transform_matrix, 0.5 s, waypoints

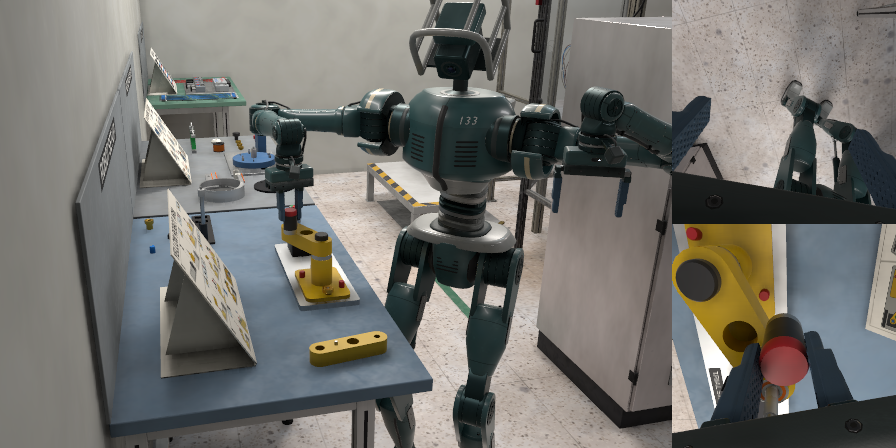R 374 -293 1045, 1 0 -100, 84 -55 1, 33. L 311 390 1168, 0 0 -100, 34 -94 0, 110. Base. Camera 1654 613 1608, -80 -48 -35, -52 86 0
right matrix: 0.546 0.838 0.008 0.374 0.838 -0.546 0.001 -0.293 0.006 0.006 -1.000 1.045; gripper: 0.033
left matrix: 0.941 0.338 -0.001 0.311 0.338 -0.941 -0.004 0.390 -0.002 0.004 -1.000 1.168; gripper: 0.110
base: 0.000 0.000 0.000

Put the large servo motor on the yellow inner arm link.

right matrix: 0.571 0.821 -0.002 0.337 0.821 -0.571 0.003 -0.270 0.002 -0.004 -1.000 1.062; gripper: 0.000
left matrix: 0.941 0.338 0.000 0.311 0.338 -0.941 -0.004 0.390 -0.002 0.004 -1.000 1.169
